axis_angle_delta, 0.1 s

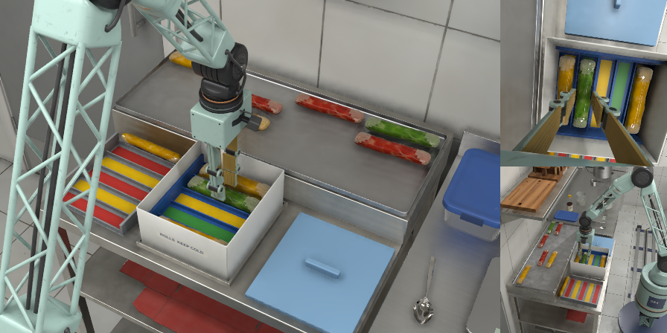R 30 -594 96, 0 1 -100, 1 100 1, 40. Base. Camera -560 349 1209, 35 -63 -69, -88 -48 0

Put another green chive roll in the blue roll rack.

position: 0.0 -0.1 2.5
base: 0.0 0.0 0.0
